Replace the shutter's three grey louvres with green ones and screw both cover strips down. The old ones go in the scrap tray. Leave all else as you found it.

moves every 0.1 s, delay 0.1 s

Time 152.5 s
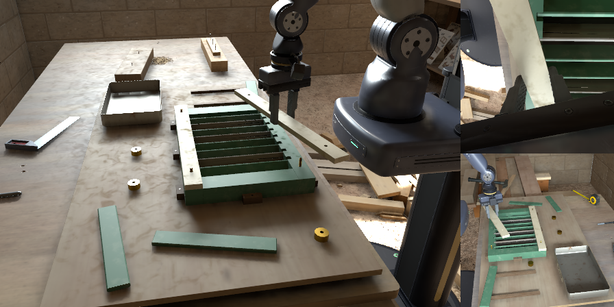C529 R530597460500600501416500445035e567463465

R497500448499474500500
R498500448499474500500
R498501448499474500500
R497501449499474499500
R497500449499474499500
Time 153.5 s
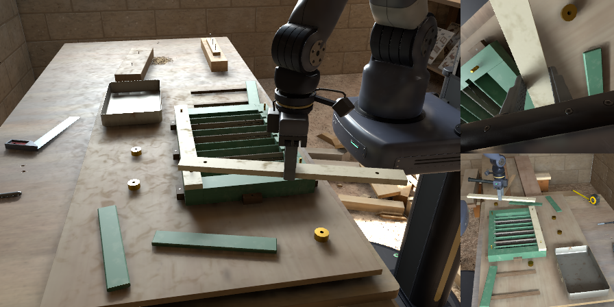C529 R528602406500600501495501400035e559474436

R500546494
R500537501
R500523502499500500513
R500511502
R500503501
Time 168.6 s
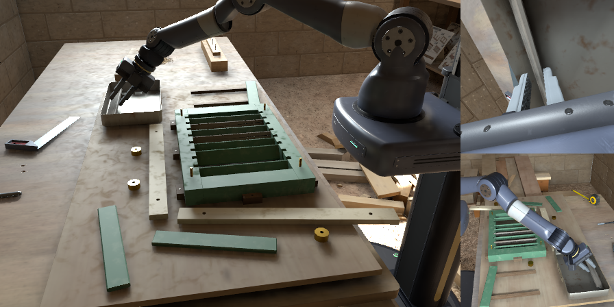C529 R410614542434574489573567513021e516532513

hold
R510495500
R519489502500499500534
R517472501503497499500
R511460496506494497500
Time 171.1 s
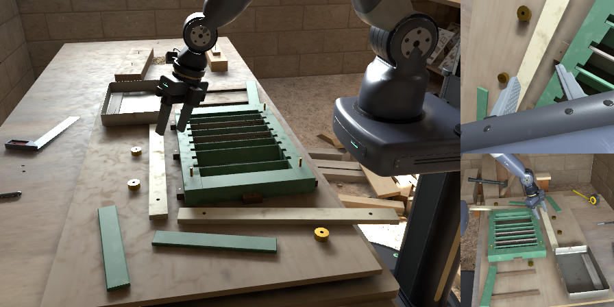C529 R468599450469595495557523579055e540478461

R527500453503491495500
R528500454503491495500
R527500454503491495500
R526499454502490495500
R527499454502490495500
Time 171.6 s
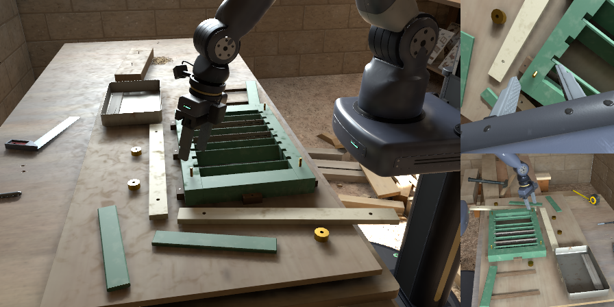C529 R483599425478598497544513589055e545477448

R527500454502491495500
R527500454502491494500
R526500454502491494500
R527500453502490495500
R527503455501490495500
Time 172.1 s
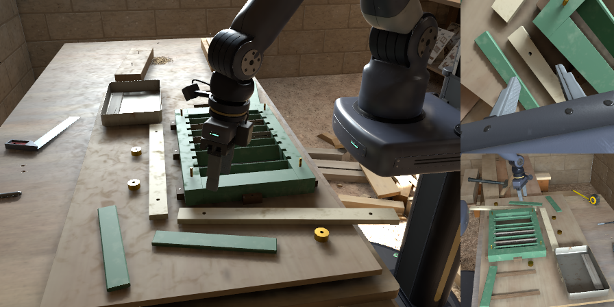C529 R497600399488599499529504596055e550480434

R523516462501489494500
R518529471501488493500
R510535485501490494500
R504530497500494496500
R501517501499497498500
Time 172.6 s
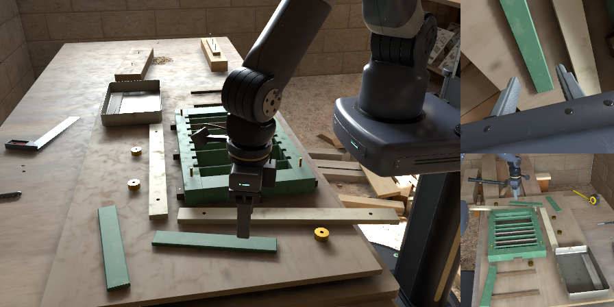C529 R507612384499600501510499599055e546490422

R500505501
hold
hold
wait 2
R500499502
R500499503
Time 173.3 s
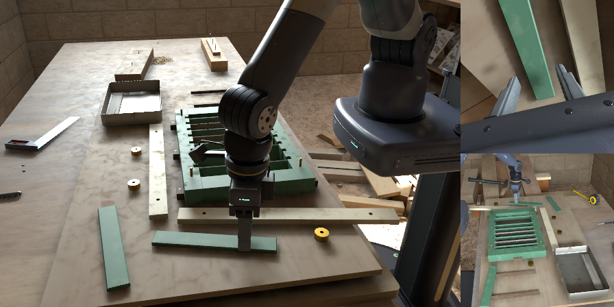C529 R507615384500600500509500600055e545491422

hold
hold
hold
R502505500
R502510500500501500500
R501513500
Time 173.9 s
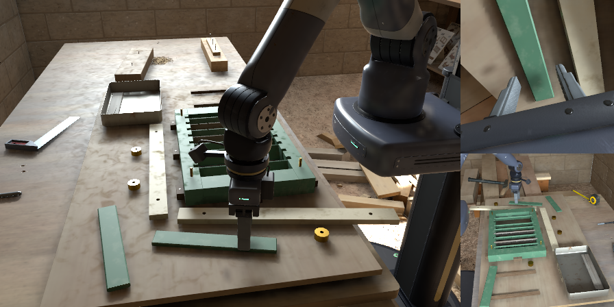C529 R507617384500600500509500600055e544493421

R500511501
R501507501
hold
hold
R501501501500500500460
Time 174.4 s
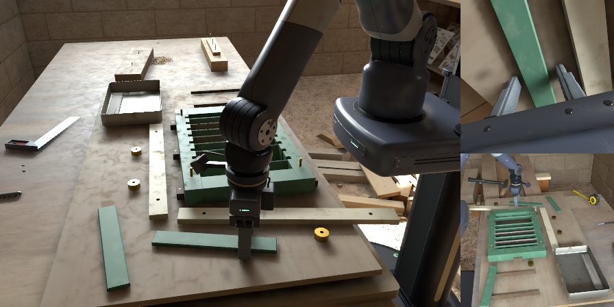C529 R507620384500600500510500600055e543494420

R501501501500500500460
R500501501501500499460
R500501501501500499460
R500501501500500500490
R500501501500500500490
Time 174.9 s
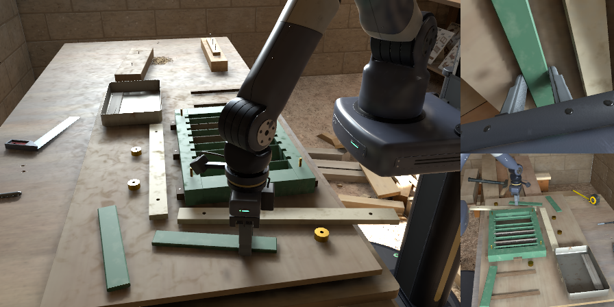C529 R507620384500600500509500600035e543495420

R500501501500500500490
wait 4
R500487501
R500471502501500500500
R500455504506498500500
R502449509512497499500
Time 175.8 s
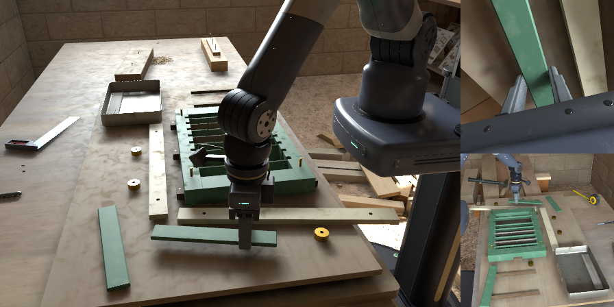C529 R507612384500600501509499600034e547489423

R504458526516495499500
R507473545518494499500
R509487557517495500500
R510494560516495500500
R510497560516495500500
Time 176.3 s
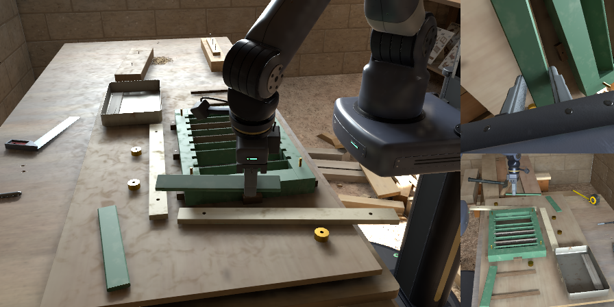C529 R510597404500596529500471596034e553480430

R511498561516496500500
R511497561516495501500
R510497561516495501500
R510497561516495501500
R509499559516495502500
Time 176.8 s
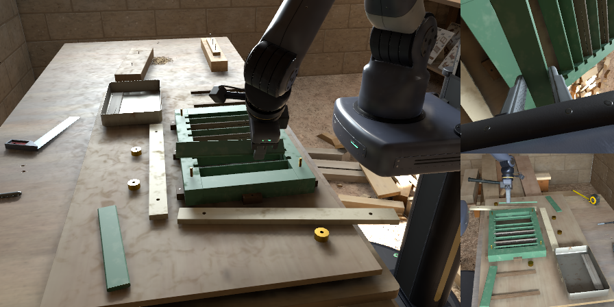C529 R515596436495583555493445583034e553477435

R509504558517495502500
R508511550517495502500
R505520531513496502500
R502525512508497502500
R500519502
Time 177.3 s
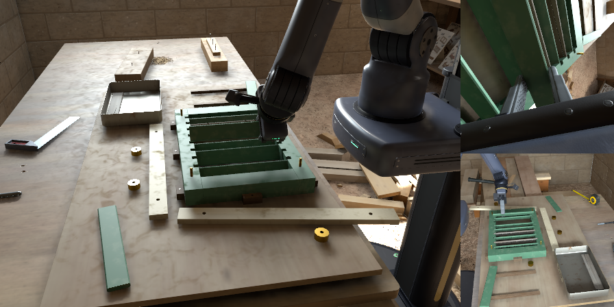C529 R518602459487565575490424565034e545485431

R500509501
hold
R501500501
hold
hold
R502502497
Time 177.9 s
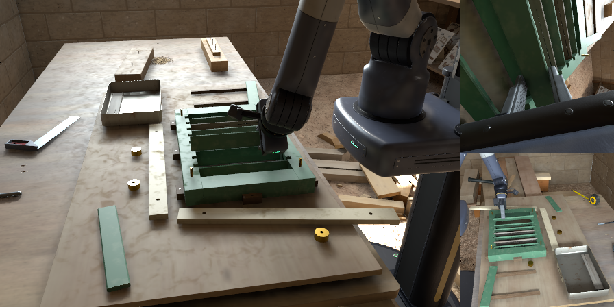C529 R518606459486564575490423563034e544487429

R503503494
R503504494500500499500
R501504497
R500504499
R500504501
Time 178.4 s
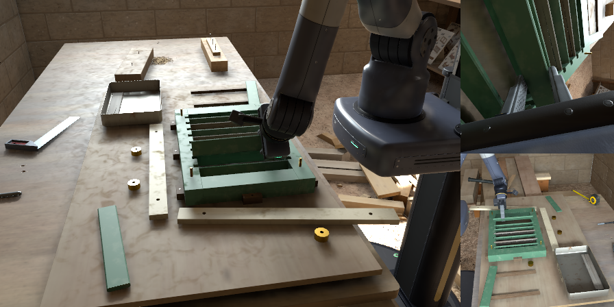C529 R519608457487564576489423563034e543489427

R501505500
R501505498
R501505496
R501504496
R501502498
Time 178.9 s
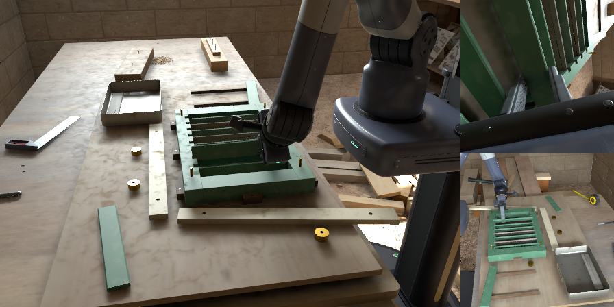C529 R519610455487564576489423563034e543491425

hold
hold
R501499501500500500510
R501499501500500500505
hold
hold
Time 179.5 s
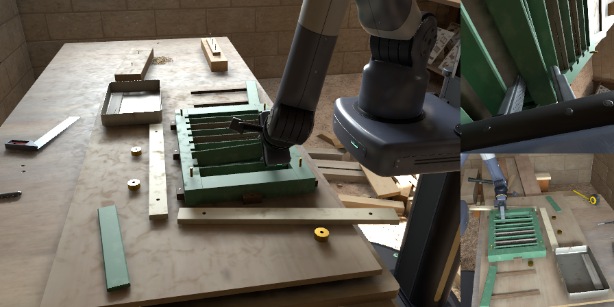C529 R519610455487564575489423563040e543491425

R500500500498500500500
R500498499488500498500
R500496498476500496500
R501494498471500496500
R502494497470500495500
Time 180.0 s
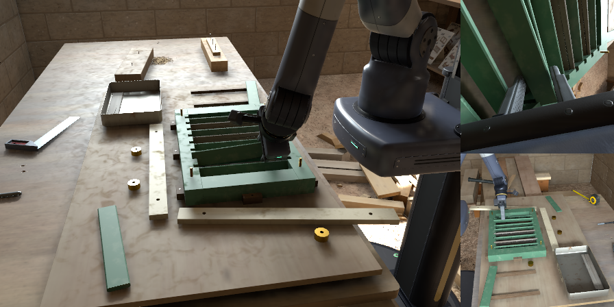C529 R519610454490580559486440579039e547480437

R502496494470500494500
R502499492471500495500
R502505488472500495500
R502510486474500496500
R501507491484500498500
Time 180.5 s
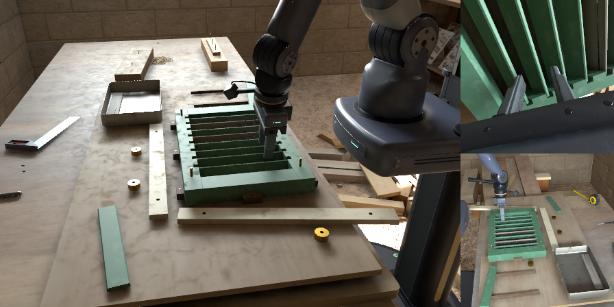C529 R520610449499600510483490598039e548473455

hold
R501500499
hold
hold
hold
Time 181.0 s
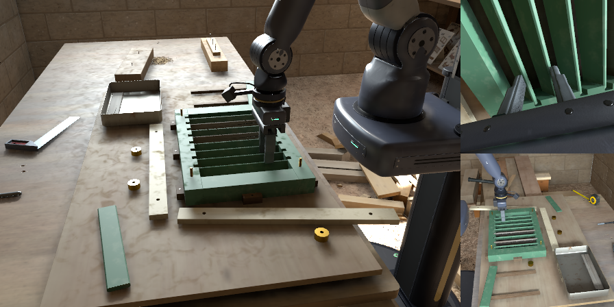C529 R520611447500600500482500598039e548473456

R500488501497500499500
R499478503493500499480
R492479516488500498500
R484486530484500497500
R478491538482501497500
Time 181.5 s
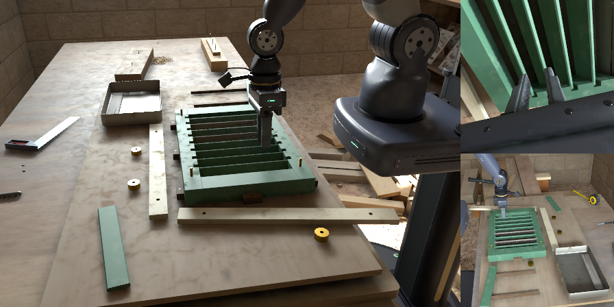C529 R518604452502599487483513598020e552469463

R477495540482500497500
R478497540483500498500
R479497539483500498500
R479500538482499497500
R480506536482499497500
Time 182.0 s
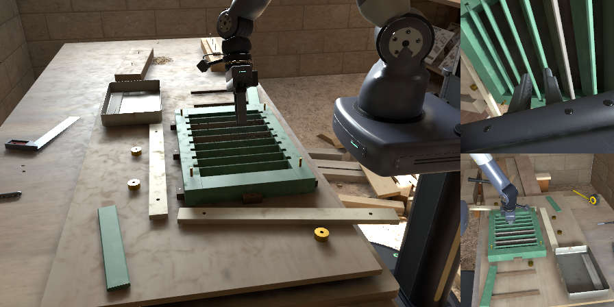C529 R504601475508588452485548586019e541478489

R486515524484500498500
R494519511488501498500
R498513503493500499500
hold
R501500500
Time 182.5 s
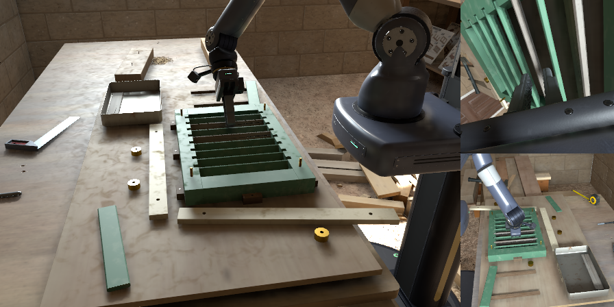C529 R500608482511576436486565575019e532490501

hold
hold
hold
R500500499
hold
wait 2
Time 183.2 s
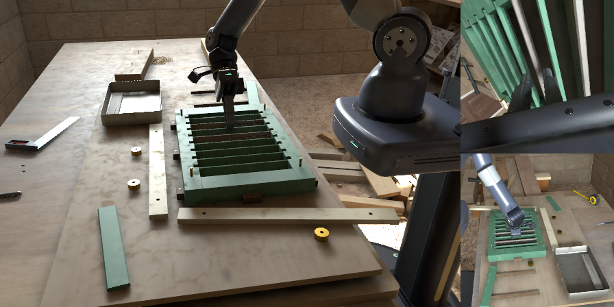C529 R500608482510577437486564575019e532490501

R502506494
R503513489
R503515487
R503514489
R502508493
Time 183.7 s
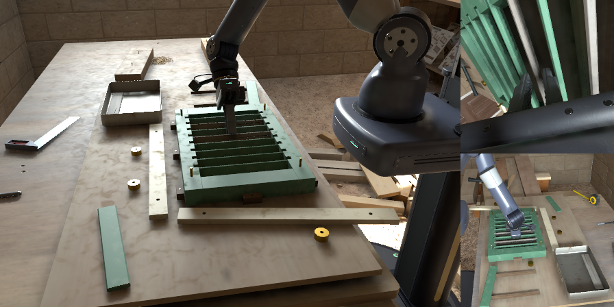C529 R501614477511577437486564575019e529493500

hold
hold
R501499500500500500480
hold
hold
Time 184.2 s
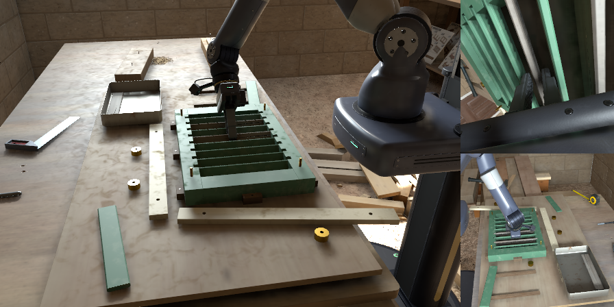C529 R501615476511577437486564576008e529493500

R500500500
hold
hold
R499491508
R498481515
R497473520500503500500
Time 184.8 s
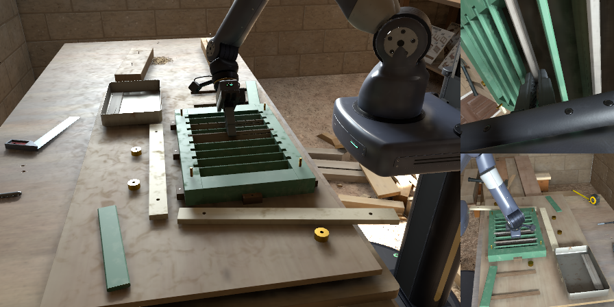C529 R501611480511577437486564575006e531491501

R495470521500506500500
R485467525500515500500
R474470528500523499500
R463481531499527500500
R455492532499526500500
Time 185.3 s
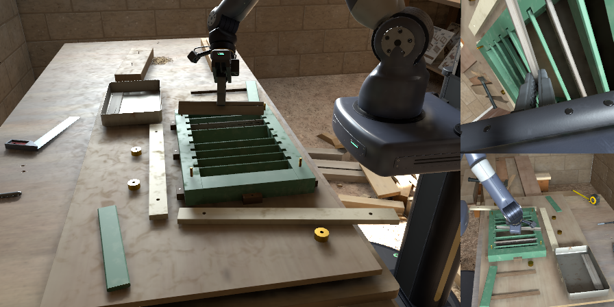C529 R489596494491576436510564576006e540485505

R452498532499525500500
R451499533500526501500
R452499534500526501500
R452498535500526501500
R451499535500526501500
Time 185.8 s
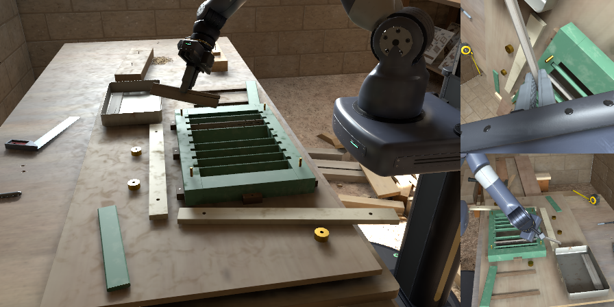C529 R463595512463576446543565562006e536492510

R451499535500526501500
R451499535500525501500
R453498535500525501500
R453498535500526501500
R453500535501526502500
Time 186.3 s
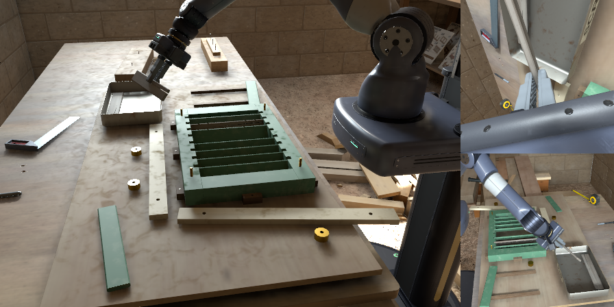C529 R437594531442575468567566534006e529501513

R456506534501524502500
R461515531501522501500
R476531519501514501500
R491543507501506501500
R499540501
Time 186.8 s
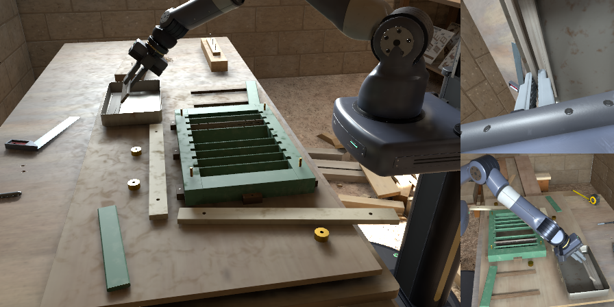C529 R420606544434574488573567513006e521518515

R501529499500500500515
R501513499
R501504500
hold
hold
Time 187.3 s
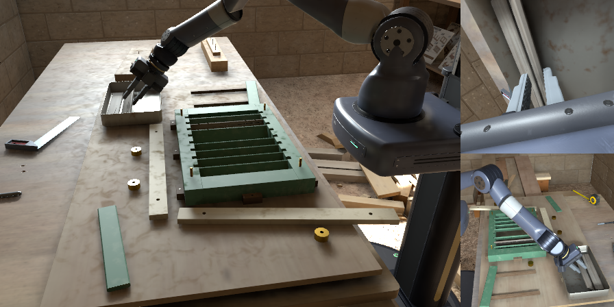C529 R420614544434574488573567513021e519523516

hold
hold
hold
R502498499
hold
hold
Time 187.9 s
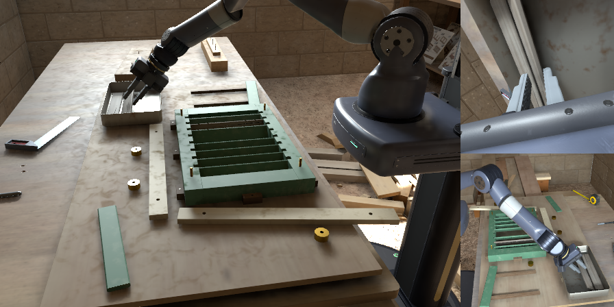C529 R421614544434574488573567513021e520523516

hold
R510495501
R518489502502498500534
R516472501509490499500
R509460494516482497500
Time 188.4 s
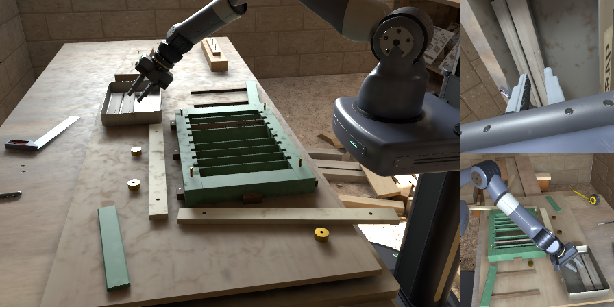C529 R426609544435575488572566521032e523515516

R506464476521476496500
R506478459522473496500
R506490449520474496500
R506497447518475496500
R506500446517475496500
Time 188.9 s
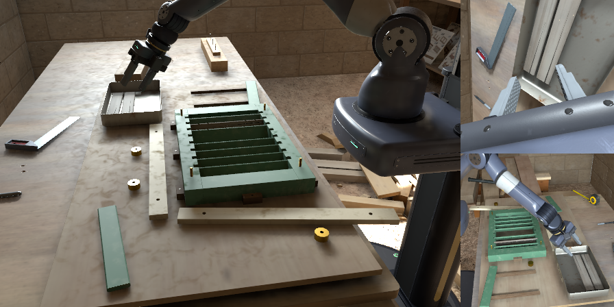C529 R429598523445583491553543573055e524501502

R506500446516476496500
R507500446515476496500
R507500446514475496500
R506499447514474496500
R506500446514474496500
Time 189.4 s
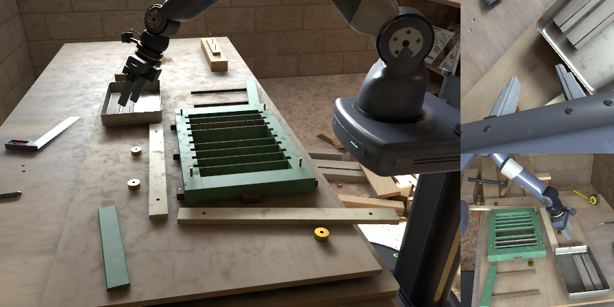C529 R432599494455589492514515598055e523495486

R507500446513474496500
R507500446512474495500
R507500447511473495500
R507500445511472495500
R507499447510473495500
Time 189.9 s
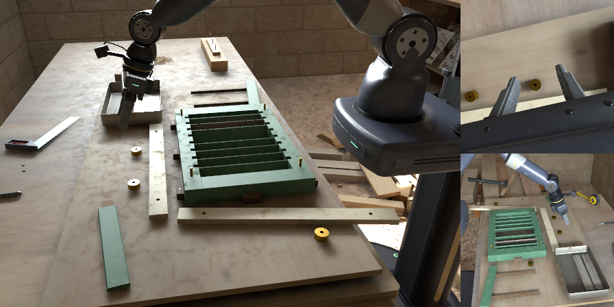C529 R435599465467594494465493593055e523494470

R506499447510473495500
R506500446509472496500
R507500446508472495500
R507500447508472495500
R506499448507472495500
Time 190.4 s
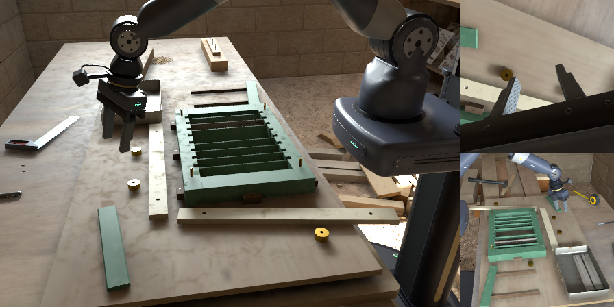C529 R438600435478597497422484561055e522498454

R507499447506472494500
R506500447505472494500
R506500446505471495500
R506503449504471495500
R507515455504468493500
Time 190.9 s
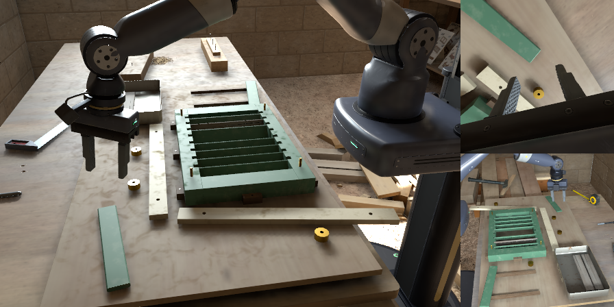C529 R442600406489599499401490510055e520510439

R506528466503466493500
R504534481502471494500
R502530495501480496500
R501518500500489498500
R501505501
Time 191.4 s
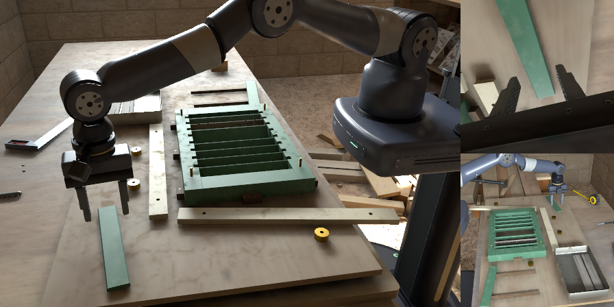C529 R443615397500600501406500466055e515528432

hold
hold
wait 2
R500499502
hold
R501499502
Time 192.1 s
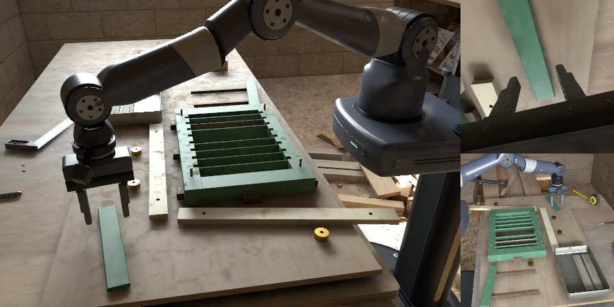C529 R443615397499600500406499466055e515528432

hold
hold
hold
R500504501
R500510502500500499500
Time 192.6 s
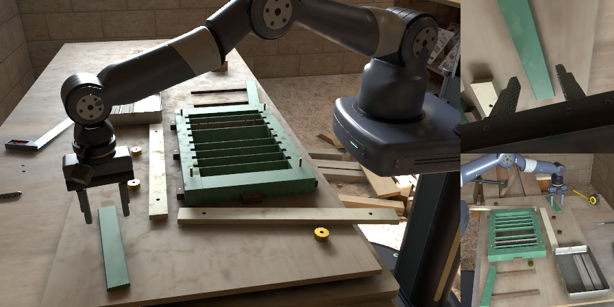C529 R443615397499600500406499466055e515528432

R501512502
R501511501
R501506500
hold
hold
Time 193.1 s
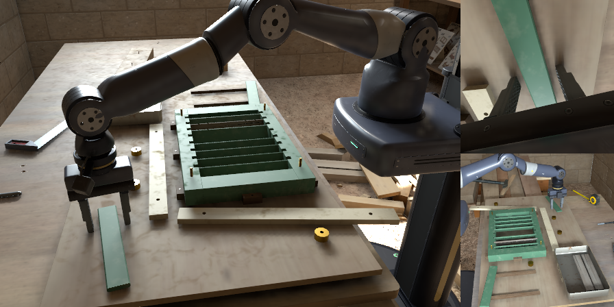C529 R443620397500600500406500466055e514532432

R501500501499500500460
R501500501500500500460
R501500501500500500460
R501500501500500500460
R501500501500500500464
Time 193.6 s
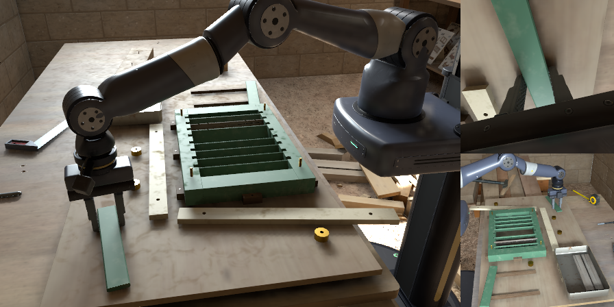C529 R443620397500600500406500466035e514532432

hold
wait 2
R501487501
R501472501500501500500
R500457501499507503500
R501452503498514506500
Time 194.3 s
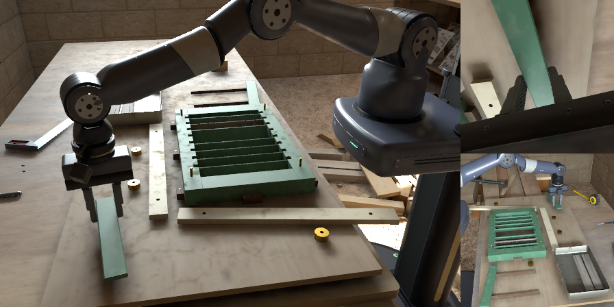C529 R443610397498600500405498470034e516524433

R509459513498518509500
R518472525499521511500
R526484535499521511500
R531493540500520510500
R533498542501520509500
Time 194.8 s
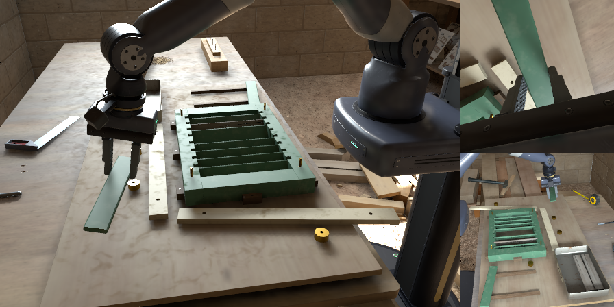C529 R453597411479598501402479507034e529494441

R534498544502520509500
R534499543503520509500
R535499544504521510500
R535498544504520509500
R534498544505520508500
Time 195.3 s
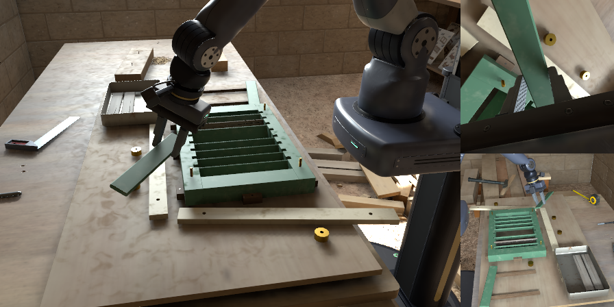C529 R469596432466593514415463537034e540481447

R535498545506521508500
R534498544506521508500
R535498545507521508500
R535498545508520507500
R536498546509521507500
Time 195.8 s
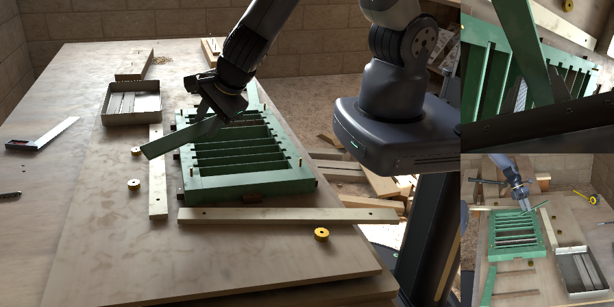C529 R489596458462584540443445561034e549473451

R536498546509521506500
R536497545509521505500
R537498545510521505500
R535504541511522504500
R531512536511522503500
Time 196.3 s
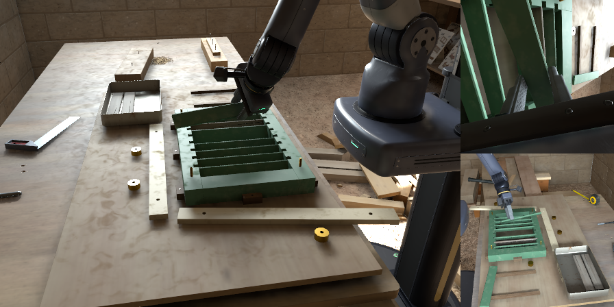C529 R508596481475571565475430567034e547474453

R521521524509518503500
R509525510506511502500
R502519502503505500500
R501508500
R500502500
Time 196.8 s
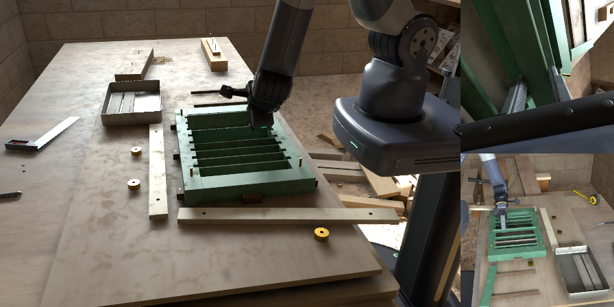C529 R513605487487564576489423563034e535485448

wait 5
R501500500
hold
hold
R500500501
hold
R500501499
R501502496
R501503495
